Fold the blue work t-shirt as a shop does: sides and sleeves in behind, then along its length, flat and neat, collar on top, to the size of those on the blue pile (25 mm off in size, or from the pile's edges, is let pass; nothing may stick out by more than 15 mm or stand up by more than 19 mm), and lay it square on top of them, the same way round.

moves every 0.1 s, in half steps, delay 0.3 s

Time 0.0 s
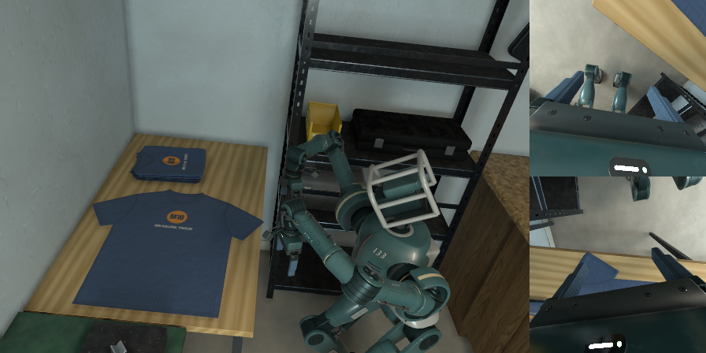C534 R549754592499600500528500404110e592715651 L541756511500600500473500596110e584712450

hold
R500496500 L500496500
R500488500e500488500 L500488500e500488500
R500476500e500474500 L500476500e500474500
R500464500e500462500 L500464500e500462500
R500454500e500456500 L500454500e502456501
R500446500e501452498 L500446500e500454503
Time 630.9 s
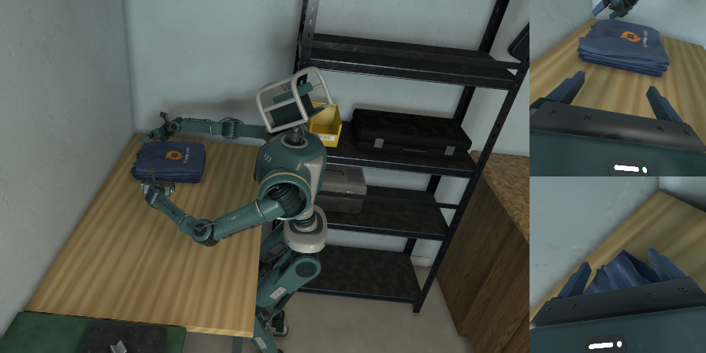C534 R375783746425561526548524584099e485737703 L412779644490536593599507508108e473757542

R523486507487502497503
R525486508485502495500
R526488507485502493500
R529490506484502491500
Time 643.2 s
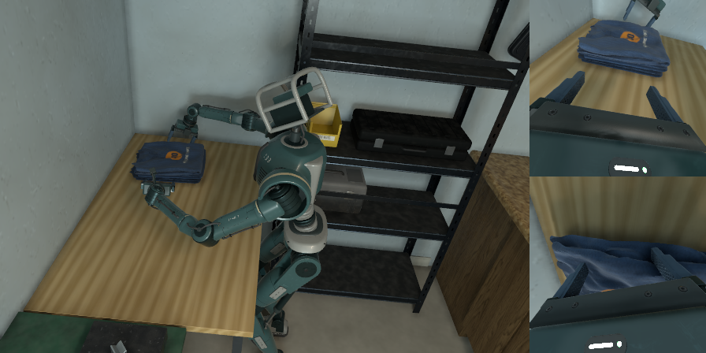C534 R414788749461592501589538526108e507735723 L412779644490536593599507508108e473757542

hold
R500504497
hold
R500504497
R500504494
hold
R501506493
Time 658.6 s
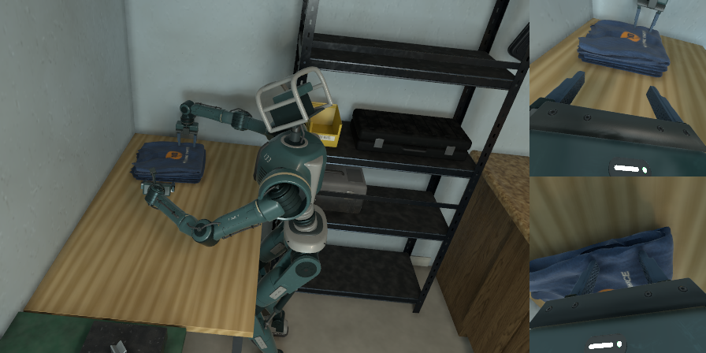C534 R425790748496600500600504499068e495732715 L412779644490536593599507508108e473757542

R500510500
R500508500
hold
R501506498
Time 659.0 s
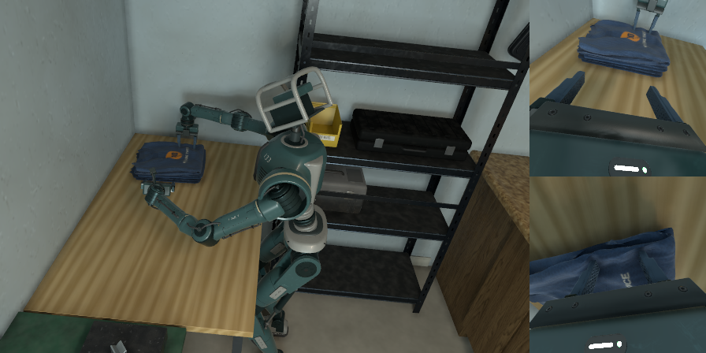C534 R425792748496600500600504499068e494732715 L412779644490536593599507508108e473757542

hold
hold
R500504500
hold
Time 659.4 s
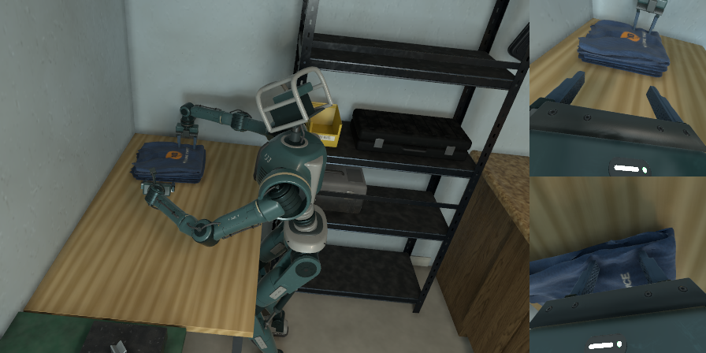C534 R425792748496600500600504499068e495732715 L412779644490536593599507508108e473757542

hold
R500502500
R500498500
R500492500
R500486500
R500480500
R500476500
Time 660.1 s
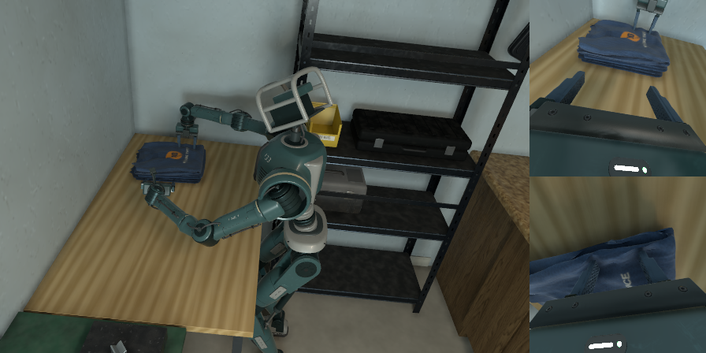C534 R425791748496600500600504499068e495732715 L412779644490536593599507508108e473757542

R500474500
R500472500
R498474499e505484507
R498476499500500503500
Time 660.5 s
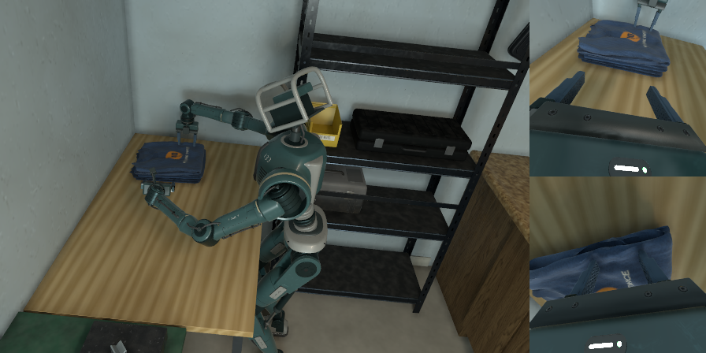C534 R425786748496600500600504499068e495731716 L412779644490536593599507508108e473757542

R497478500
R500482500500500503500
R498486499500500503500
R500492500
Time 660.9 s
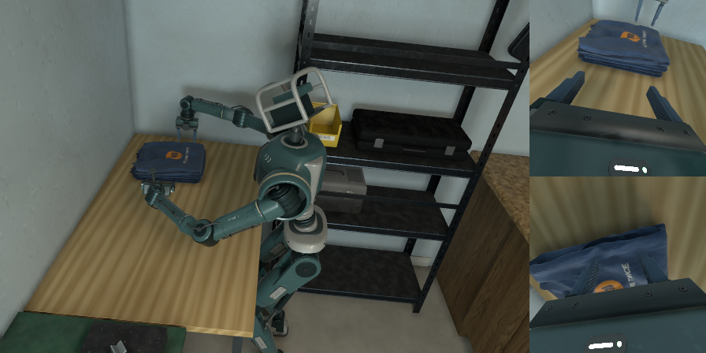C534 R424781748495600500600505499068e497728718 L412779644490536593599507508108e473757542

R499496502499500502500
hold
hold
hold
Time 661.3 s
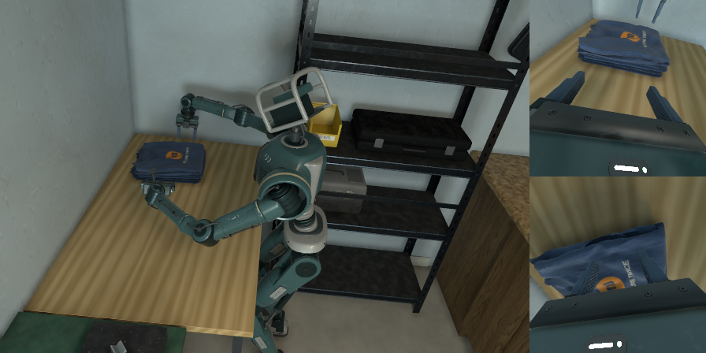C534 R424779747493600500600507499068e498728719 L412779644490536593599507508108e473757542

R496498499502498501500
R490498497502496504500
R481496497500494506500
R477496496501492508500
R470494495501488511500
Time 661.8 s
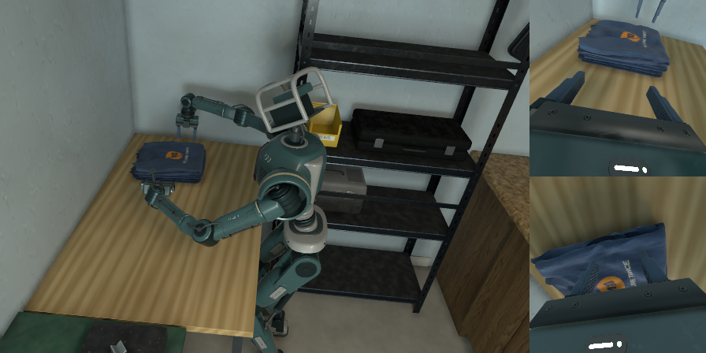C534 R423779747492600500600508500068e498728719 L412779644490536593599507508108e473757542

R467494495502486513503
R463492494503486515500
R461492493504484517500
R460494492505484515500
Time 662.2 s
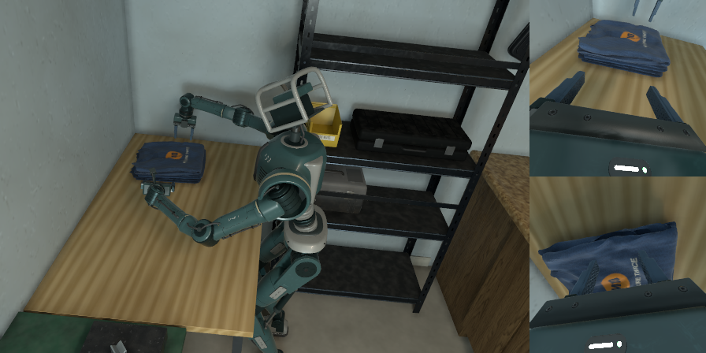C534 R418778746486599500599514507069e495727717 L412779644490536593599507508108e473757542

R460496492505484515503
R461494493507484516500
R461496493507484516500
R462496492507484516500
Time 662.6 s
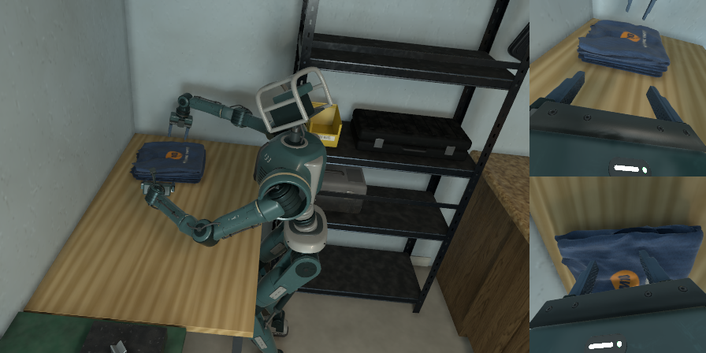C534 R410777745475597501595525519074e493727715 L412779644490536593599507508108e473757542

R462498492507484516503
R467498493508484515500
R467500493510484516500
R468500491510484516500
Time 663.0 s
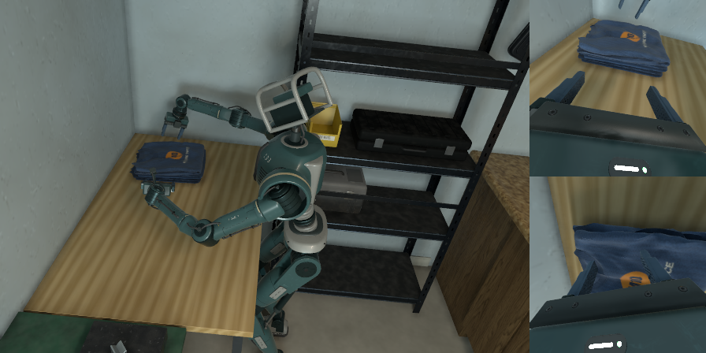C534 R402775743463593502589534531077e492728714 L412779644490536593599507508108e473757542

R471502491510484516503
R472500489511486515500
R474500491511486515500
R474500491513486516500
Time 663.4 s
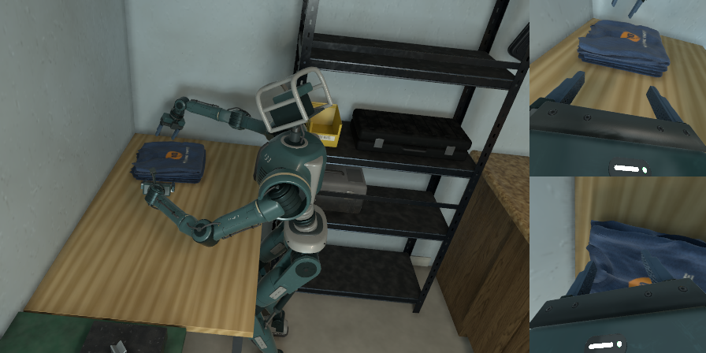C534 R395775741452588503580542544080e492730714 L412779644490536593599507508108e473757542

R474502491513486516504
R474502491514488515500
R475502489514488515500
R474502488514488515500
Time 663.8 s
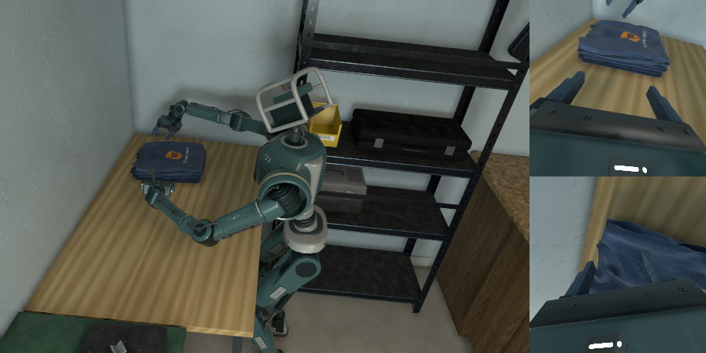C534 R390775739442581505570546555084e494733714 L412779644490536593599507508108e473757542

R474502491515488513503
R474508493512492510500
R479514497508494507500
R486520498505498504500
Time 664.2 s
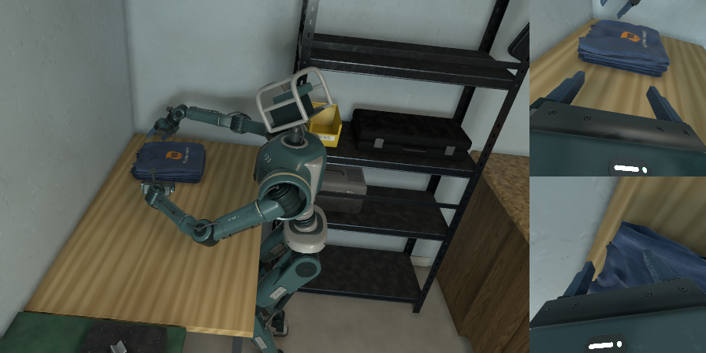C534 R384776737433574508559546566087e494735713 L412779644490536593599507508108e473757542

R493520499
R499518502500500500500
R499512502
R497508500
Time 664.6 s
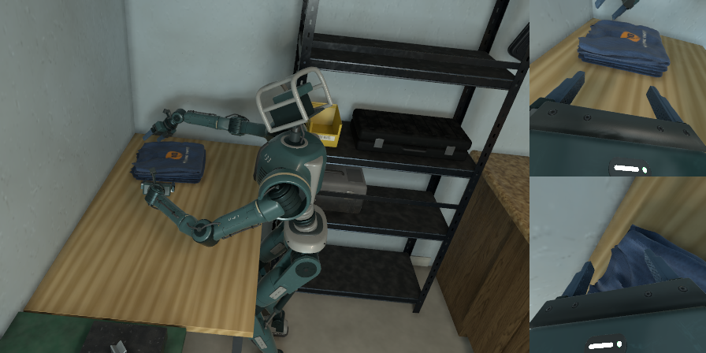C534 R380779736430571510555545570087e491737710 L412779644490536593599507508108e473757542

R500504500
R500504500
R502506501
R500508500
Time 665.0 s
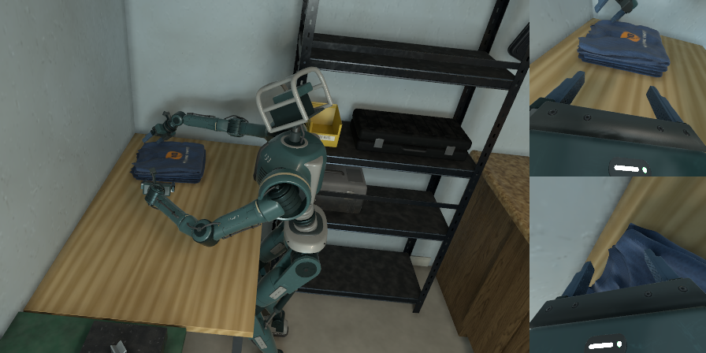C534 R380781736430571509555545570087e490737709 L412779644490536593599507508108e473757542

R500508503
R500508503
R500508503
R499506504
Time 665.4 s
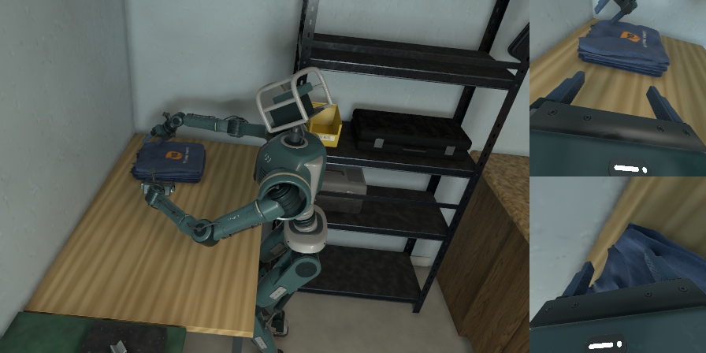C534 R380782736430571509555545570087e490738709 L412779644490536593599507508108e473757542

R499504507
R499500507
R501500508
R499500510
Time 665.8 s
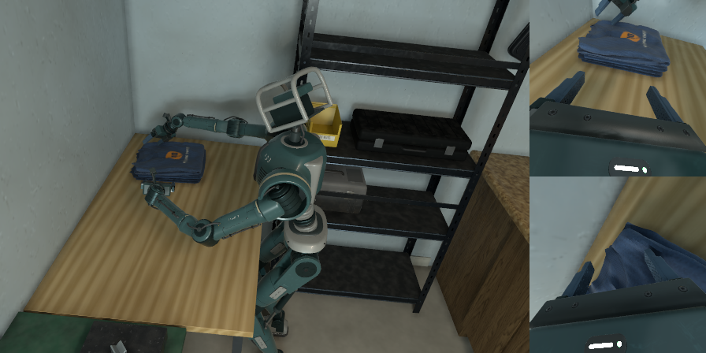C534 R380784737430571509555545570087e489738708 L412779644490536593599507508108e473757542

R499500510
R499500507
R500500506
R499500504
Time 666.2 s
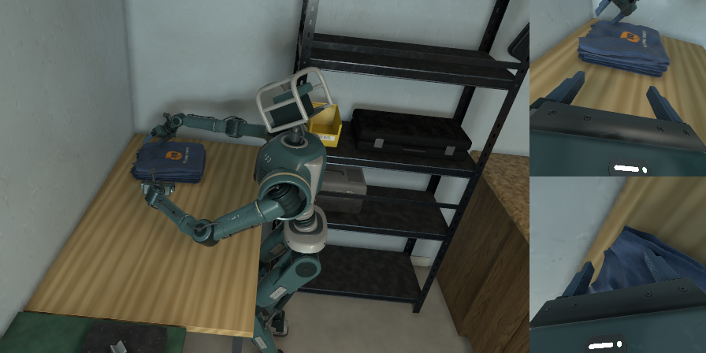C534 R380784739430571509555545570087e488737706 L412779644490536593599507508108e473757542

R499500504
hold
hold
R502492501
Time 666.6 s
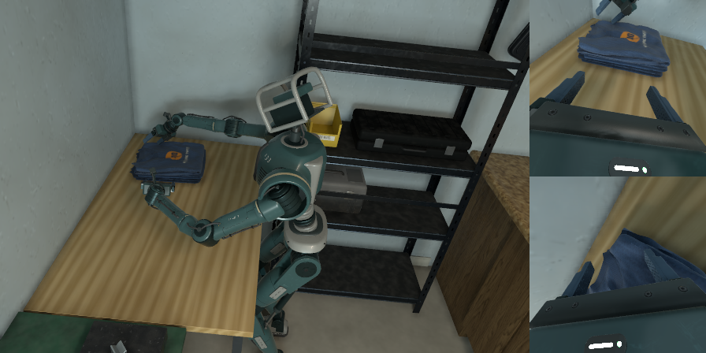C534 R380784740430571509555545570087e487736705 L412779644490536593599507508108e473757542

R500484500
R500474500
R501466496500498500497
R506464484504496501500e529494533
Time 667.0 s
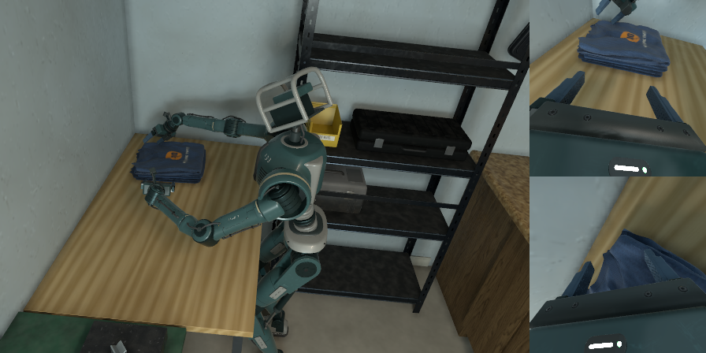C534 R380783741430571509555545570087e487736706 L412779644490536593599507508108e473757542

R512468468510492498496
R519478453512486495500
R520482446514484496496
R517486443514484496500
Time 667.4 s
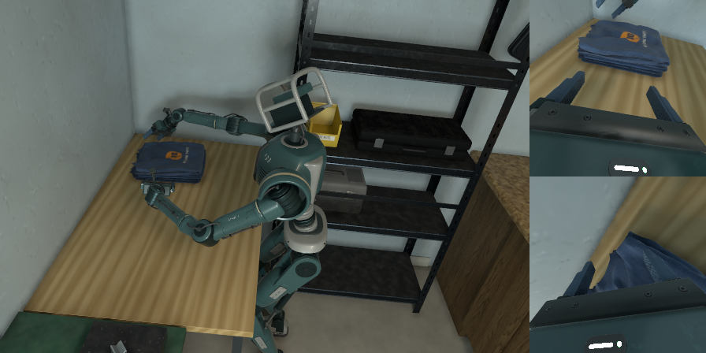C534 R381776738430570510554544572081e492735712 L412779644490536593599507508108e473757542

R510486443514484496497
R507488440512486495500
R504490440511486496500
R501488440511486496500
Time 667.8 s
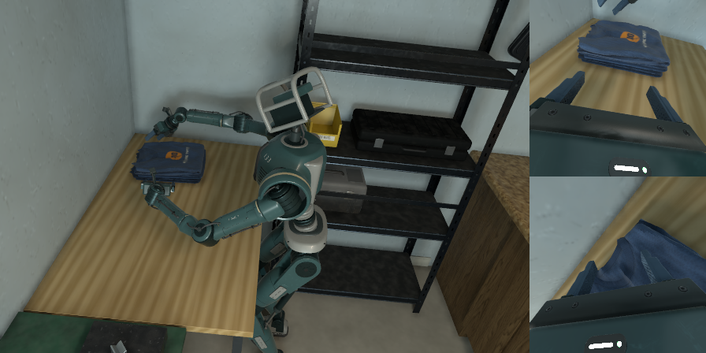C534 R384772727431572509546534582073e498735717 L412779644490536593599507508108e473757542

R500488442511486496496
R500488439510488498500
R500490439510488498500
R498492441508488497500
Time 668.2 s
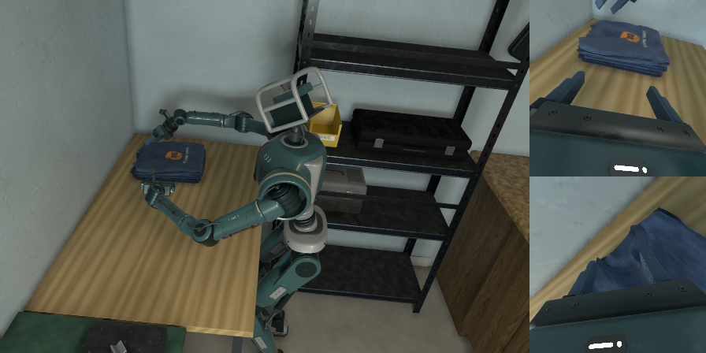C534 R385769713432573509538524589069e498734717 L412779644490536593599507508108e473757542

R497492439508488497497
R497494442508490497500
R497496445507492498500
R498498451504492498500
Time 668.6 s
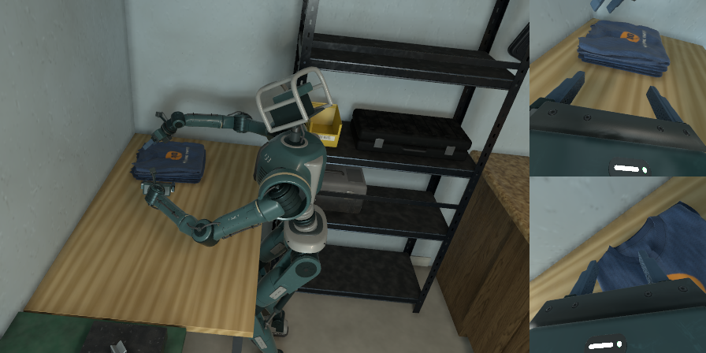C534 R385768702433573508531518593066e495734715 L412779644490536593599507508108e473757542

R498498459504494498500
R499498470504496498500
R500500479503496500500
R499502489
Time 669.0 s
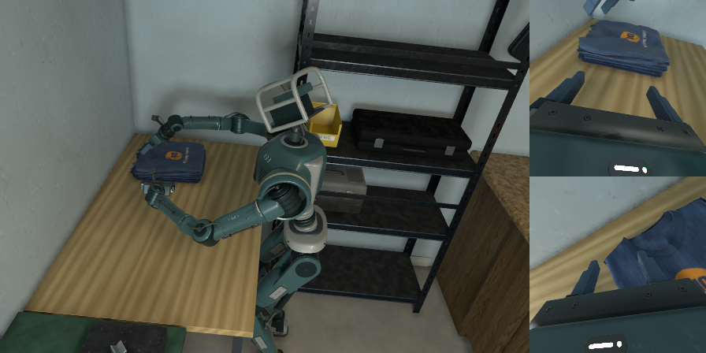C534 R385767690433574507525513596066e492735712 L412779644490536593599507508108e473757542

hold
R500500500
hold
R500500500500500500494
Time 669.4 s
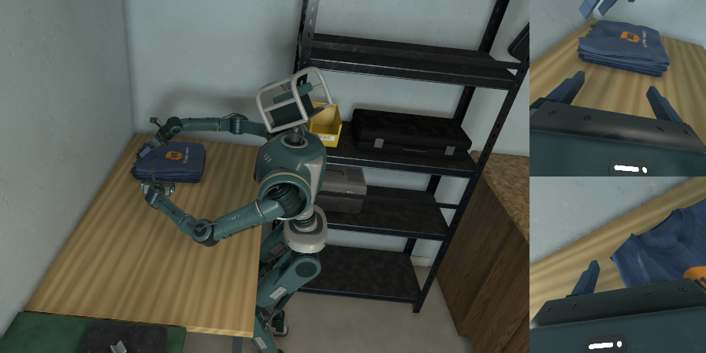C534 R385767687433574507524511597066e491735711 L412779644490536593599507508108e473757542

R496502502500500497500
R494506500501498496485
R490512499501496496500
R487516500502494494481
R484520500504492493500
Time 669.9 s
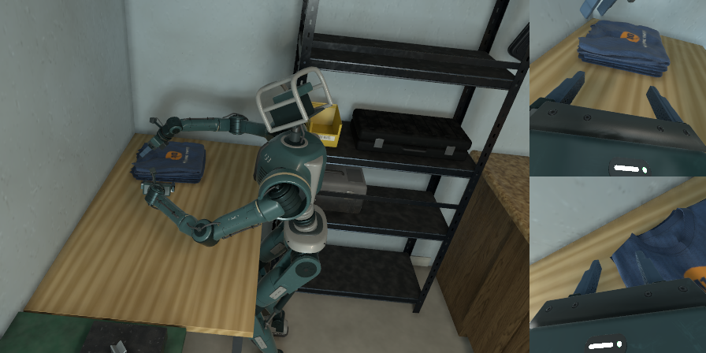C534 R384767687434575507524511597056e490734710 L412779644490536593599507508108e473757542

R484522500503492490480
R483526501503492490500
R484528500503492490486
R487532500503492490500
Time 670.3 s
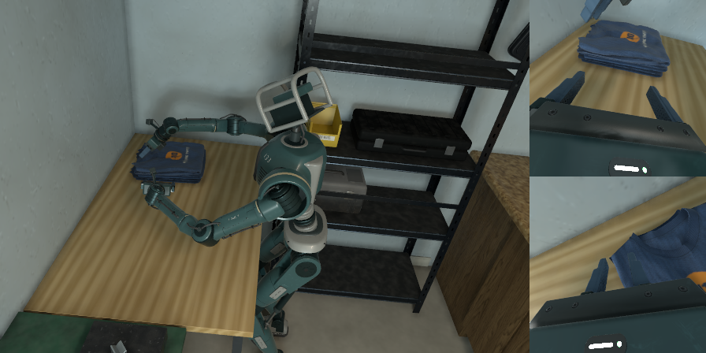C534 R382771687437578506519508598028e487734706 L412779644490536593599507508108e473757542

R492532501503492490496
R493532502502492491500
R494530500501494490495
R497526500501496493500
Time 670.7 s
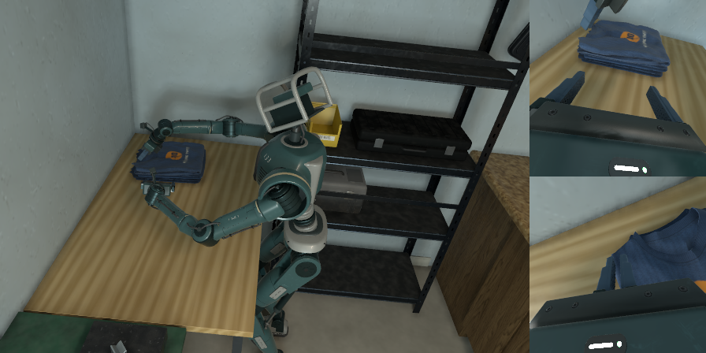C534 R379777687443582505514504599006e483735701 L412779644490536593599507508108e473757542

R498522499502496494500
R500518500501496496500
R499512502500498497500
R499508502
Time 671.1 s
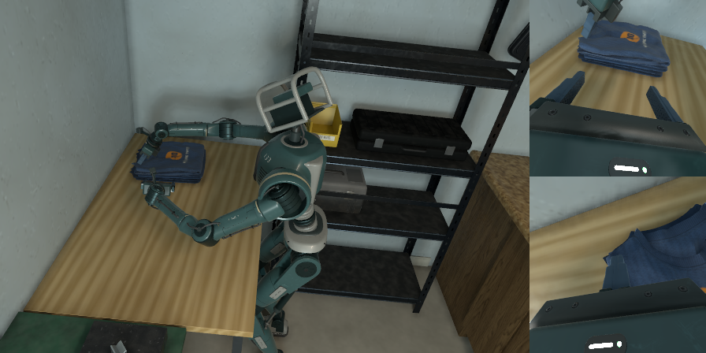C534 R378783687448585503510502599000e480735697 L412779644490536593599507508108e473757542

hold
R501504498
R502508501
R502510501
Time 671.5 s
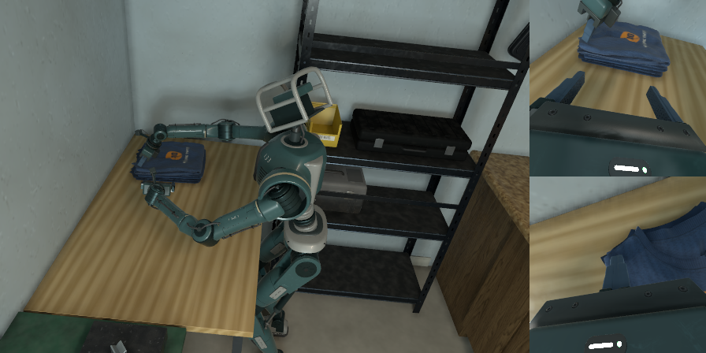C534 R377786687450586503509502600000e480736695 L412779644490536593599507508108e473757542

R500510500
R498510499
R500512500
R500512500
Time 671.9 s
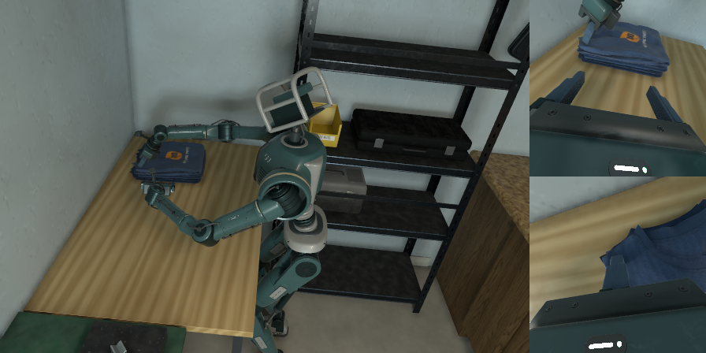C534 R377787687450586503509502600000e480737695 L412779644490536593599507508108e473757542

R500510500
R500510500
R500510500
R500510500
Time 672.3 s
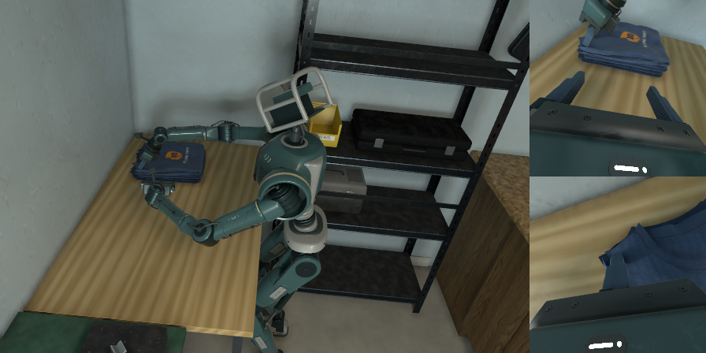C534 R377790687450586503509502600000e480737694 L412779644490536593599507508108e473757542

R500510500
R502510501
hold
R502508501
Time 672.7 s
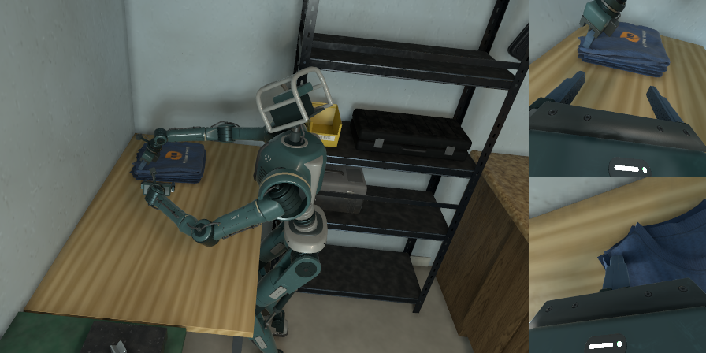C534 R377791687449586503509502600000e480738694 L412779644490536593599507508108e473757542

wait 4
R500508503
hold
R500506506
hold
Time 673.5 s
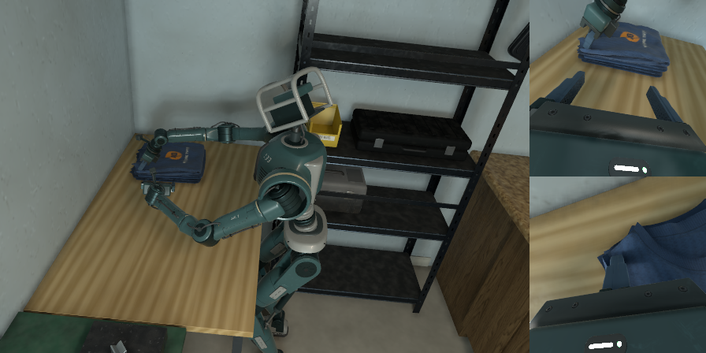C534 R377791687449586503509502600000e480738694 L412779644490536593599507508108e473757542

R501506508
R501506508
R501506508
R501506508
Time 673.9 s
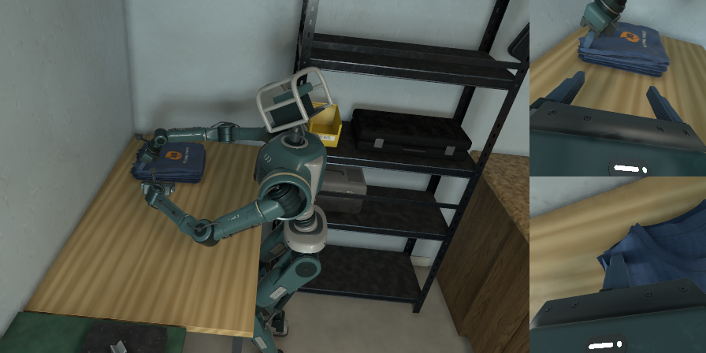C534 R377791687449586502508502600000e480738694 L412779644490536593599507508108e473757542

R501506508
R501506508
hold
R500506506
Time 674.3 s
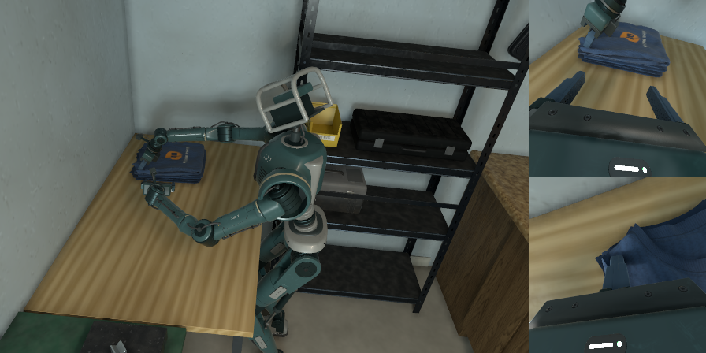C534 R377791688449586502509502600000e480738694 L412779644490536593599507508108e473757542

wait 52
R502504504
R502500504
R502496504
R500492503
R499486502
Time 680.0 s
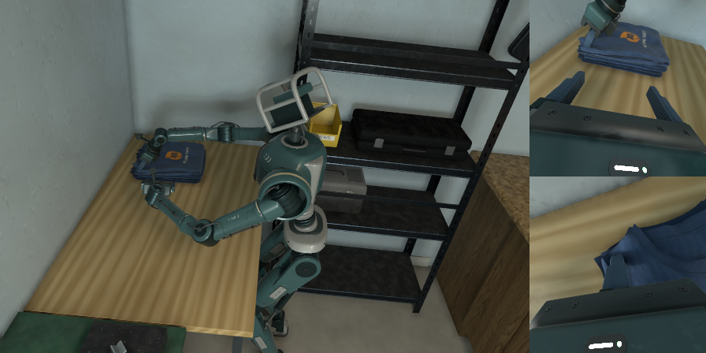C534 R377791689449586502508502600000e480738694 L412779644490536593599507508108e473757542

R498482499
R500480494
R499480492
R499484489
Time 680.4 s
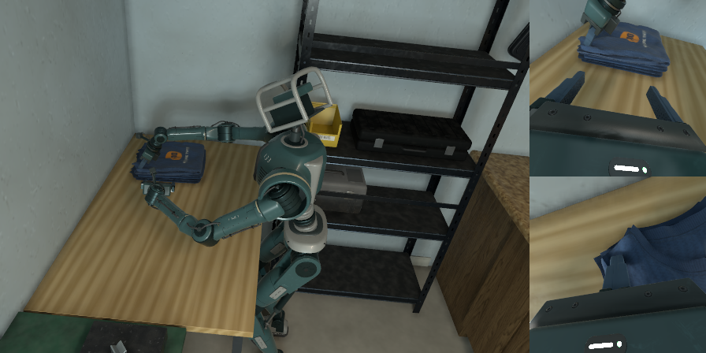C534 R377789689450586503509502600000e480737695 L412779644490536593599507508108e473757542

R500488484
R500492482
R500494482
R498498480
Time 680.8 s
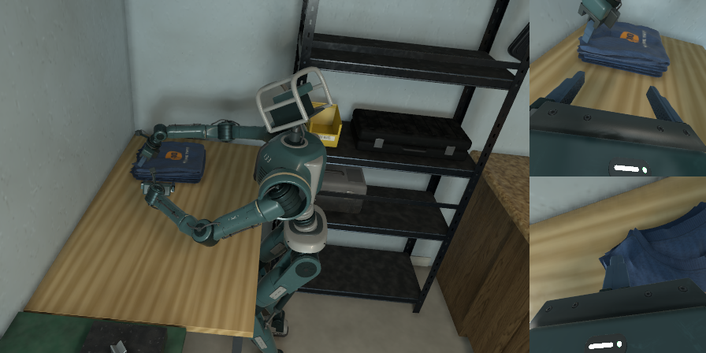C534 R377786687450586503509502600000e480736695 L412779644490536593599507508108e473757542

R498500480e495494496
R498504480
R498504480
R500510482
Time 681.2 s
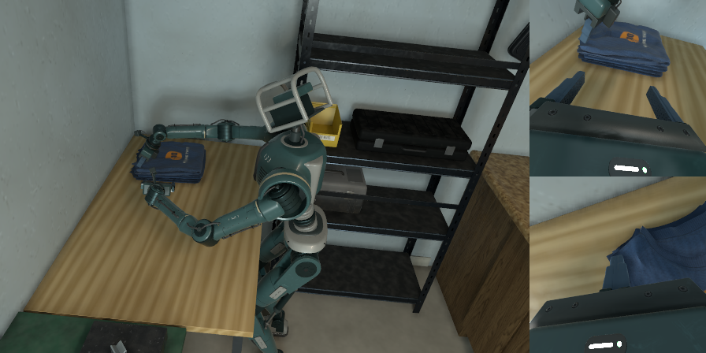C534 R377785683450586503509502600000e479735694 L412779644490536593599507508108e473757542

R499512486
R499516492
R500516497
R499516502
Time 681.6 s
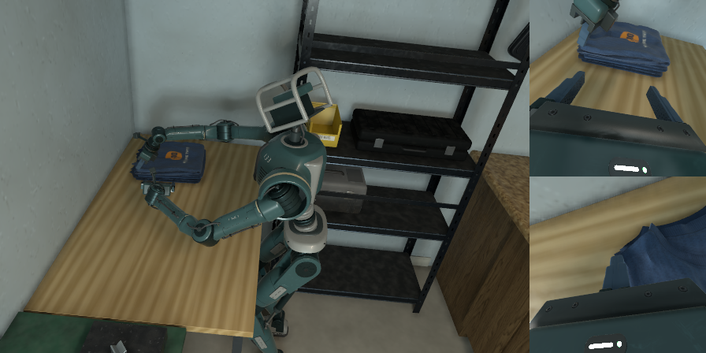C534 R377786679450586503509502600000e478736693 L412779644490536593599507508108e473757542

R499514502
R500512500
R500508500
R500504500
